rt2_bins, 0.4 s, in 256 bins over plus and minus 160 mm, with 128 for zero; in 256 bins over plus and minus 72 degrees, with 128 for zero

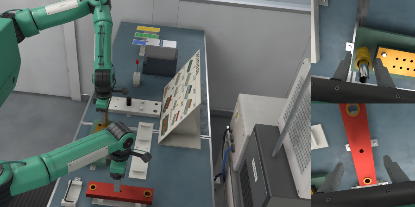R 643 -269 133, 0 -1 -100, 0 -100 1, 78. L 510 105 73, 1 1 -100, 1 -100 -1, 44. Base. Camera 766 -979 1070, -2 77 -63, 99 9 7

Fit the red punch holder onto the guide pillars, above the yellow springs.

0 128 129 104 128 128 128 74 128 128 163 128 128 128 152 128 128 128
